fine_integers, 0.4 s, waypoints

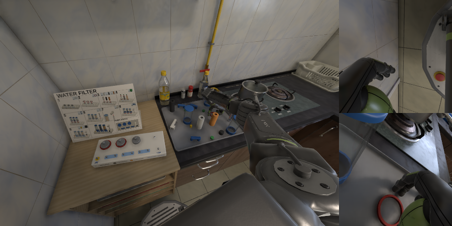R 494 -593 838, -3 1 -100, -25 -97 0, 69, tips 15 5 125, 24 89 125, 6 88 125, -10 40 65, -21 39 59. L 28 257 487, -76 -24 -61, -39 -59 71, 96, tips 15 12 123, 21 -106 124, 4 -106 125, -13 -107 122, -28 -104 102. Base. Head -25 45. Camera 95 -35 1443, 64 -30 -71, -42 -91 0
49402,-59307,83830,-31093,4019,531,6880,1485,464,12511,2380,8850,12526,620,8838,12518,-1002,4042,6488,-2126,3942,5876,2782,25674,48719,22013,-9391,-8999,9600,1504,1205,12306,2109,-10569,12422,399,-10623,12529,-1253,-10689,12155,-2813,-10438,10221,0,0,0,-4357,7846

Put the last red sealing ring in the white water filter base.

49351,-59150,83592,-30965,3999,625,5942,1492,1169,12513,2296,8359,12618,621,8401,12515,-993,4094,6018,-2070,4044,5530,2788,25644,48735,22019,-9389,-9003,9600,1504,1202,12308,2109,-10567,12423,399,-10620,12530,-1253,-10690,12154,-2812,-10437,10222,5,-15,-4,-4338,7847
